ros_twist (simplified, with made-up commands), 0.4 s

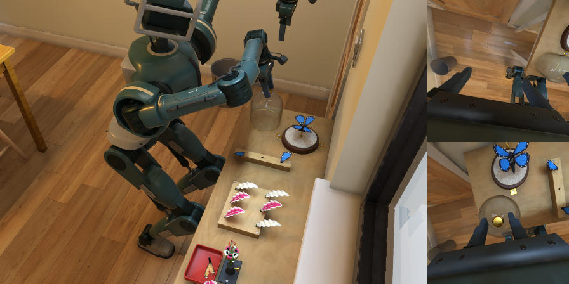R 371 150 153, 31 0 -95, 2 -100 0, 44. L 357 421 248, 0 0 -100, 0 -100 0, 110. Base. Camera 570 -1022 1084, -23 66 -72, 94 34 0

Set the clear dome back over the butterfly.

right_twist: {linear: {x: 0.000, y: 0.000, z: -0.012}, angular: {x: 0.00, y: 0.00, z: 0.00}}
right_gripper: {position: 0.044}
left_twist: {linear: {x: 0.000, y: 0.000, z: 0.000}, angular: {x: 0.00, y: 0.00, z: 0.00}}
left_gripper: {position: 0.110}
cmd_vel: {linear: {x: 0.000, y: 0.000}, angular: {z: 0.000}}
